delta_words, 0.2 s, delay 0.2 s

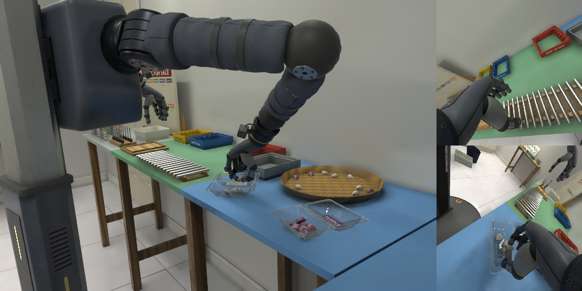R 47 314 918, 0 100 0, -73 0 68, 4, tips 18 33 106, 19 59 109, 7 45 63, -10 43 56, -21 41 52. L -245 167 1283, 0 100 0, -65 0 -76, 60, tips 15 -10 124, 21 -84 125, 4 -84 125, -12 -85 122, -27 -87 109. Camera 352, -1 22 98, 100 5 0

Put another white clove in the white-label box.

R left 8 down 22 near 1 tipaway 0 close 4t499502499i500495497m500500500r500500500l501499501 L right 0t500500500i500500500m500500500r500500500
